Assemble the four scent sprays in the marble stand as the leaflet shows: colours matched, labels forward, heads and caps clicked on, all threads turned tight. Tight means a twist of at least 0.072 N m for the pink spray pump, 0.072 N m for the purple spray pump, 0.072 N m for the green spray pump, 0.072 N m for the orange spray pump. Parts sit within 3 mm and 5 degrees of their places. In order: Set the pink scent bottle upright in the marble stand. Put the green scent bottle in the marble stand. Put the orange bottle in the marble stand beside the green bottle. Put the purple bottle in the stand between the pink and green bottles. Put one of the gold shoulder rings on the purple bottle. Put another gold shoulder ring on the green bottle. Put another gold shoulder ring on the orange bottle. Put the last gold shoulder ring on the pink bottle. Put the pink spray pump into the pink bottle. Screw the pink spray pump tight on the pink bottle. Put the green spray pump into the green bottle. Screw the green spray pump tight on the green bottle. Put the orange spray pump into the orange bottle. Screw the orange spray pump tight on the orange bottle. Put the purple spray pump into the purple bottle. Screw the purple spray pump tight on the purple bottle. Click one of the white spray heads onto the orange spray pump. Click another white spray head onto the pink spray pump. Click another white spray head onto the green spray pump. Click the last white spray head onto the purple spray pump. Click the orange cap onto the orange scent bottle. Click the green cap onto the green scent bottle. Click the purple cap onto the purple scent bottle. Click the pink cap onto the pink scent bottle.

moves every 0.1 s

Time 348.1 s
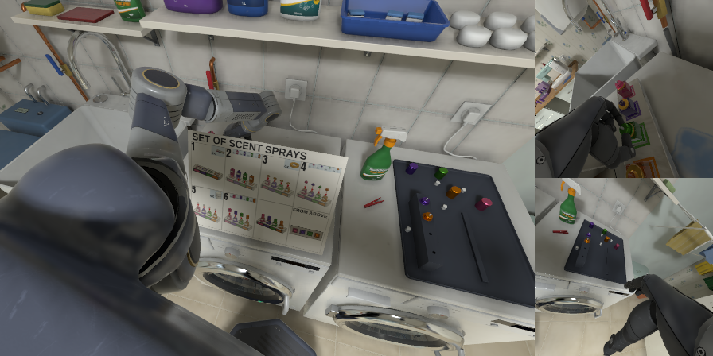C552 R620605239500600500564500577096t515488623i521606624m504606625r487607622l472604602e588609166 L480649404500600500595500469007t519469606i518439608m507455569r490459562l478459555e454563348 E539552

Lt498494498
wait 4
Li502506497
hold
Lt501496498i501504498
Lt501500499i500499499
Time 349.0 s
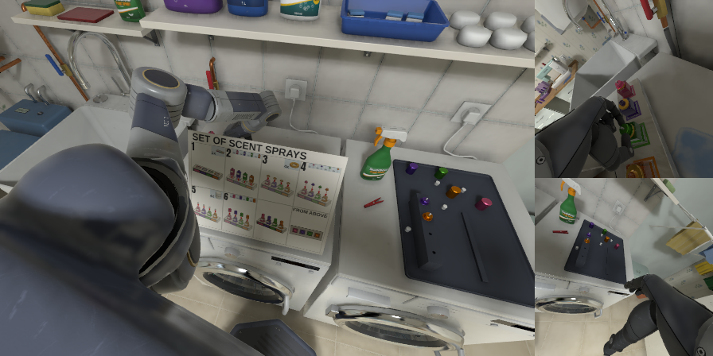C552 R620605239500600500564500577096t515488623i521606624m504606625r487607622l472604602e588609167 L480649404500600500595500469007t518469606i519439608m507455569r490459562l478459555e454563348 E539552

Lt500504500i499494500
hold
hold
hold
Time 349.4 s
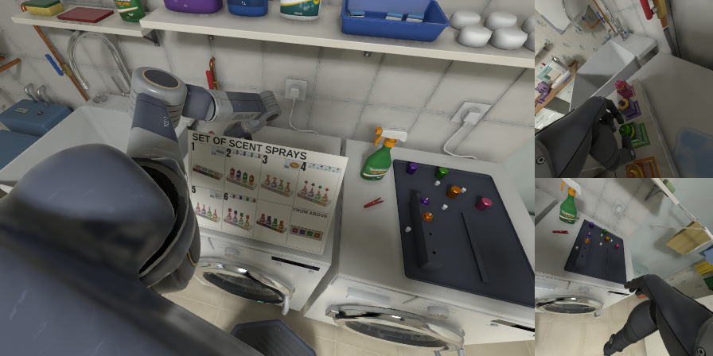C552 R620605239500600500564500577096t515488623i521606624m504606625r487607622l472604602e588609166 L480649404500600500595500469013t518472606i518433608m507455569r490459562l478459555e454563348 E539552

Lt500501500
Lt499500500
Lt499501500m500501502r500500501
Lt499501500i499499500m499501505r500502503l501502503
Lr500502504
L500500499500497500500t500501500m500500503r500501503l501501503
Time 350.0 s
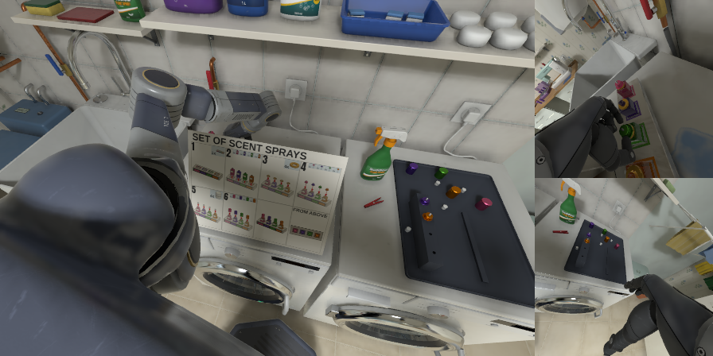C552 R620605238500600500564500577096t515488623i521606624m504606625r487607622l472604602e588609166 L480649404500600500595500469015t517474606i517432608m506456574r490461565l479461558e454563348 E539552

L500500499500491500500
L500499499500486500500r500499501
L500499498500484500500l500500501
L500500498500487500500
